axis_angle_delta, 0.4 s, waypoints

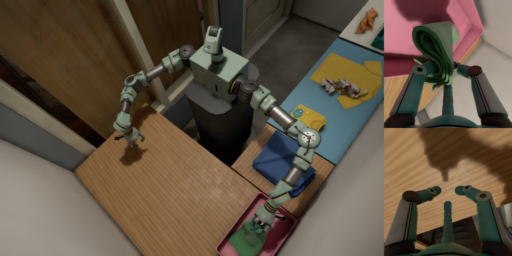R 593 -215 906, 0 0 -100, -87 -49 0, 33, tips 0 -24 147, 21 12 147, -21 12 147. L 525 629 923, 68 4 -73, 31 89 34, 7, tips 0 9 147, 12 -8 146, -10 -6 146. Base. Camera 658 605 2204, -24 -41 -88, -67 73 -16

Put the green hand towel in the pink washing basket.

right position: 0.0 0.0 0.0; rotation: -0.05 -0.99 -0.09 0.1; gripper: 3.2; thumb: 0.0 -0.1 0.0; index: 0.0 0.0 0.0; middle: 0.0 0.0 0.0
left position: -4.4 0.7 -5.6; rotation: 0.01 0.54 -0.84 10.6; gripper: 3.0; thumb: 0.0 -2.9 -2.0; index: -3.3 2.0 -2.7; middle: 3.2 1.8 -2.8
base: 0.0 0.0 0.0
